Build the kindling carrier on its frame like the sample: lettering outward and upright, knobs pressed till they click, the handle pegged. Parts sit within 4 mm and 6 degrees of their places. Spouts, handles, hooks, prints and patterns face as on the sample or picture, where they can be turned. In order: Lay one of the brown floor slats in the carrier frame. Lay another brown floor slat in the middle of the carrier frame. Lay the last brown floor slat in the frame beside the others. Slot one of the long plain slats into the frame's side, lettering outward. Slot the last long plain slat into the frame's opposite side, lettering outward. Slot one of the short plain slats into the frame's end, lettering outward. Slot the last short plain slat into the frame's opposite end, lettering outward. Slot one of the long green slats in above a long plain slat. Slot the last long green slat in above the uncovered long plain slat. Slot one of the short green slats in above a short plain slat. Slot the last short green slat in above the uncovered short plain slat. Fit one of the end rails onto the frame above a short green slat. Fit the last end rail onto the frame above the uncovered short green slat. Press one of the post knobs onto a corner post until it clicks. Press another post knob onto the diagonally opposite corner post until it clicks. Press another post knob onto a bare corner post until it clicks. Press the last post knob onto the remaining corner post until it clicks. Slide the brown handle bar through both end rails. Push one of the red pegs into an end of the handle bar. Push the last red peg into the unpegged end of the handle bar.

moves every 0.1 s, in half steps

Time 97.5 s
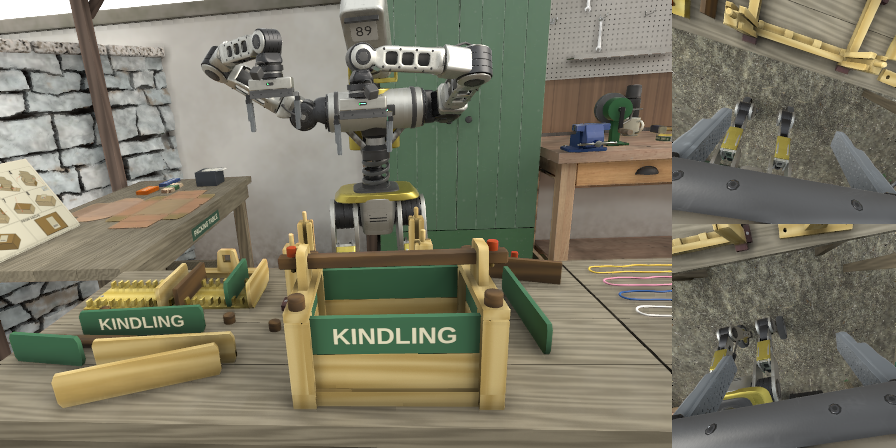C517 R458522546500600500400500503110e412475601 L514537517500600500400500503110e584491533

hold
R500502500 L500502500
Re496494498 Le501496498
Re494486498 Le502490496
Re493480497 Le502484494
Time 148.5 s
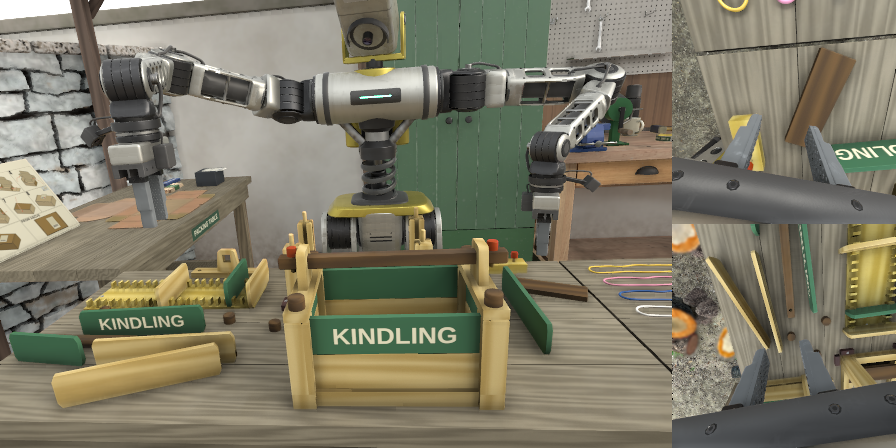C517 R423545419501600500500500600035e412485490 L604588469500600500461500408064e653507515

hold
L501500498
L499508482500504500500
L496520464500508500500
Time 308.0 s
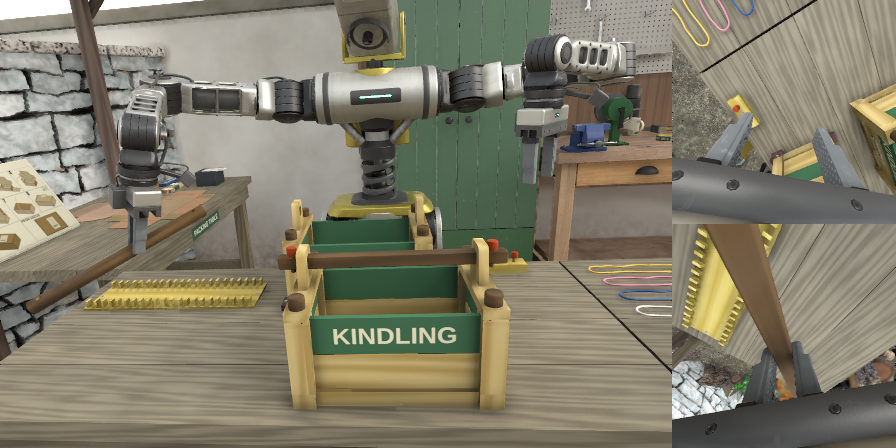C517 R402564441478598503566517427019e400496508 L592545452500600500427500432066e647496497

R520492539512436477500
R520496539508436477500
R521498537505436478500
R520498539502434479500
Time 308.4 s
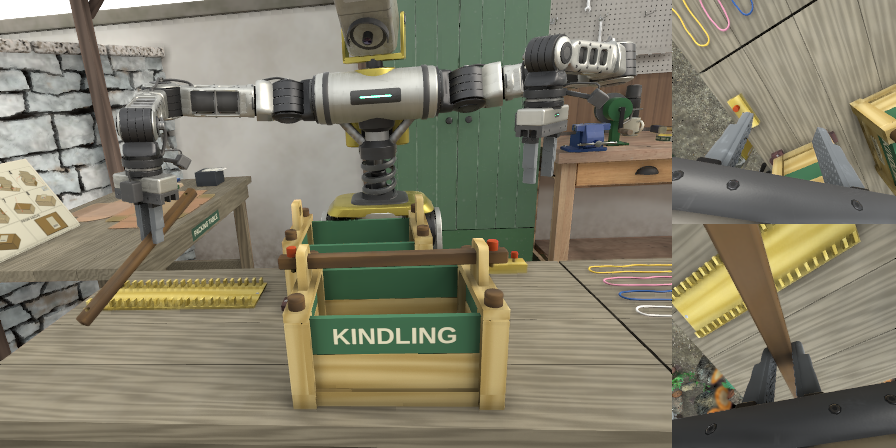C517 R406563450494600501594506468019e396498518 L592545452500600500427500432066e648496497

R518498538501434478500
R518498538498434480500
R521500537495436481500
R521498537493436480500
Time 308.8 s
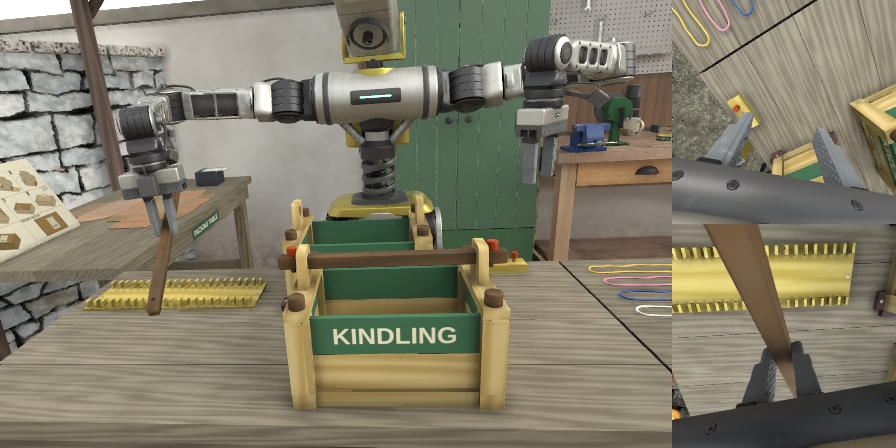C517 R411563458509600499598492516019e394502528 L592545452500600500427500432066e648496497

R520498539491434481500
R520498539489434480500
R520498539486436481500
R518496538484436480500
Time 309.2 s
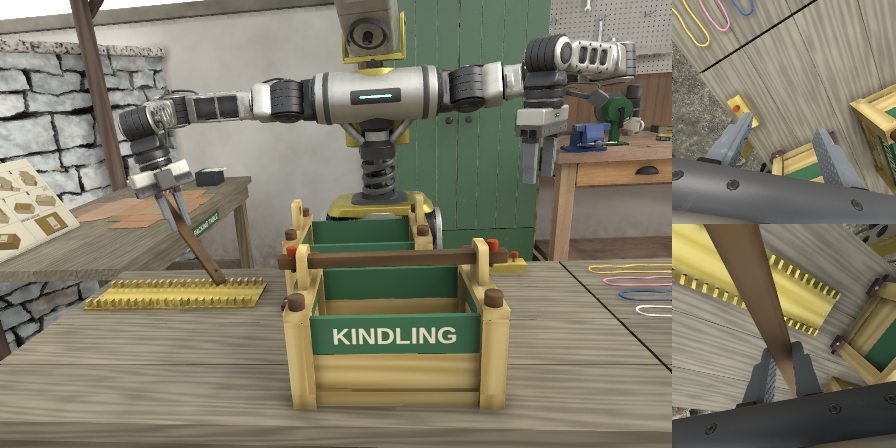C517 R415562466524597498577482561019e394505538 L592545452500600500427500432066e648496497

R518496538480436481500
R520496539477438482500e506524546 Le502500501
R521496537476440481500e508528543
R519496536475442483500
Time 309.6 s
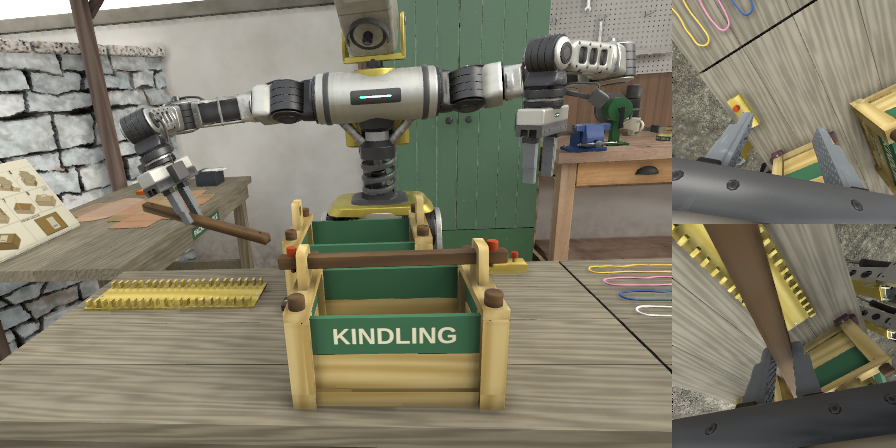C517 R419561475539592496540487591019e395509548 L592545452500600500427500432066e648496497

R516498533478448486500
R514498528480458487500
R509498519484470491500
R506498511490482493500
